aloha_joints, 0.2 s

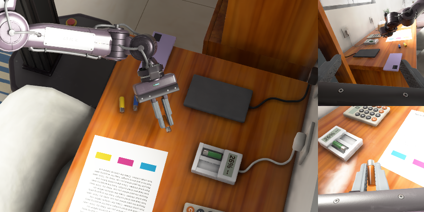R joints 16 46 -54 87 37 -68 -109, 539 -415 74, 51 -63 -59, -78 -63 0, 13. L joints 22 71 -80 110 19 32 -154, 392 107 190, 43 -90 -7, -86 -39 -33, 110. Torso joints 789. Camera 724 -1030 1333, -15 46 -88, 95 32 0
[0.393, 1.235, -1.402, 1.923, 0.336, 0.561, -2.692, 1.00, 0.281, 0.800, -0.938, 1.510, 0.639, -1.182, -1.905, 0.12, 0.789]

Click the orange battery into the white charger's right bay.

[0.393, 1.235, -1.401, 1.922, 0.336, 0.561, -2.692, 1.00, 0.214, 0.838, -0.803, 1.512, 0.434, -1.002, -1.888, 0.00, 0.789]
